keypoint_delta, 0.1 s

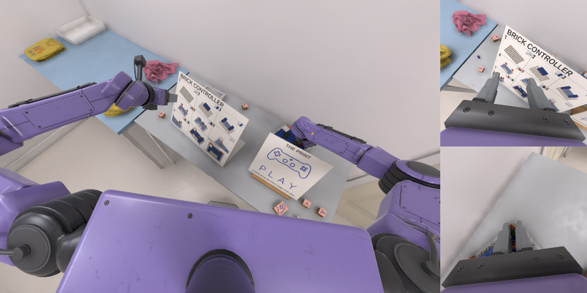R 464 712 366, 58 81 7, 12 0 -99, 14. L -202 438 422, 17 75 64, 97 0 -26, 58. Base. Head 8 64. Camera 768, 0 90 44, 100 0 0

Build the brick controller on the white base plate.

R500507499501500488498500513 L500500500 B500500500
